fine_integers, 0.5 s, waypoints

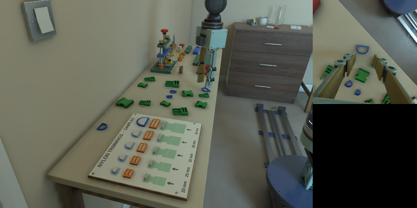R 668 115 62, 1 1 -100, -62 78 0, 57. Camera 605 1148 484, 24 -84 -48, -96 -28 1
66797,11549,6230,-10326,29488,133,5742

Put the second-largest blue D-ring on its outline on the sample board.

65542,9134,5270,-10404,29602,-54,5743
